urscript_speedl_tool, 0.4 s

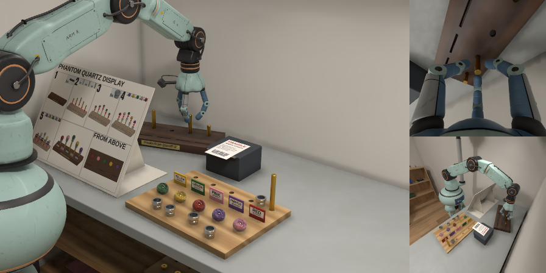R -41 597 1617, 0 100 0, 32 0 95, 32, tips 0 -24 146, 21 12 146, -21 12 147. Base. Camera 683, 0 38 92, 100 -1 0

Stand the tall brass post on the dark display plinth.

speedl(in_tool([-0.001, -0.001, -0.017, 0.00, 0.00, 0.00]), a=5)
rq_move(197)
set_thumb([0.000, 0.000, 0.000])
set_index([0.000, 0.000, 0.000])
set_middle([0.000, 0.000, 0.000])
set_base([0.000, 0.000, 0.000])
